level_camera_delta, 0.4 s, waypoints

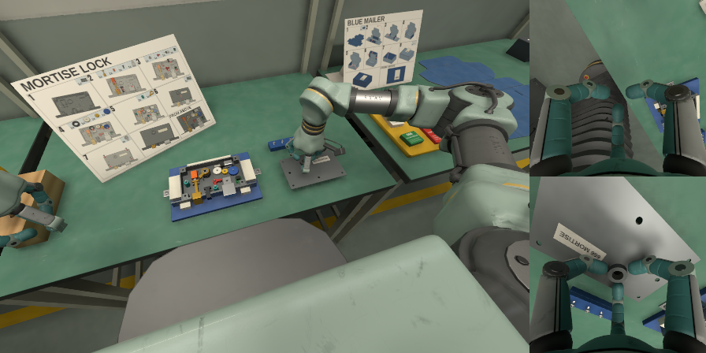R 127 520 414, 0 100 1, -92 0 -40, 32, tips 0 -24 133, 21 12 132, -20 12 133. L -407 367 141, 0 100 0, -33 0 94, 25, tips 0 21 132, 18 -10 133, -18 -10 133. Base. Camera 537, 0 82 57, 100 0 0

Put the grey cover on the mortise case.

R500500500500500500498t500502500i498499501m501499500 L500500500500500500501t500500500i501501500m500501500 B500500500
